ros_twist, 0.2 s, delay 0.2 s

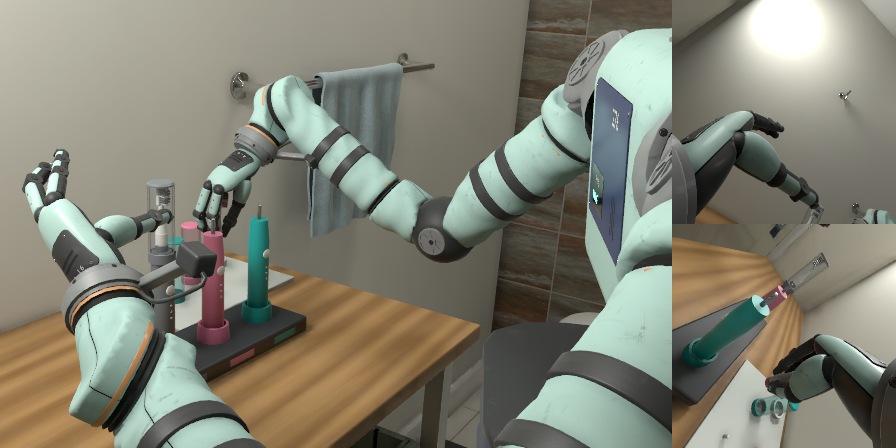R 541 -313 127, 19 3 -98, 47 87 12, 7, tips 13 28 104, 18 48 105, 3 47 105. L 508 91 293, 4 -98 17, -89 -11 -44, 81, tips 13 10 103, 18 -89 104, 3 -89 105. Camera 212 715 482, 15 -94 -30, -98 -17 5

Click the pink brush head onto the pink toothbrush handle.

right_twist: {linear: {x: -0.017, y: 0.088, z: 0.102}, angular: {x: -0.03, y: 0.01, z: -0.66}}
right_gripper: {position: 0.000}
right_thumb: {thumb_x: 0.000, thumb_y: 0.000, thumb_z: 0.000}
right_index: {index_x: 0.000, index_y: 0.000, index_z: 0.000}
right_middle: {middle_x: 0.000, middle_y: 0.000, middle_z: 0.000}
left_twist: {linear: {x: 0.000, y: 0.000, z: 0.000}, angular: {x: 0.00, y: 0.00, z: 0.00}}
left_gripper: {position: 0.081}
left_thumb: {thumb_x: 0.000, thumb_y: 0.000, thumb_z: 0.000}
left_index: {index_x: 0.000, index_y: 0.000, index_z: 0.000}
left_middle: {middle_x: 0.000, middle_y: 0.000, middle_z: 0.000}
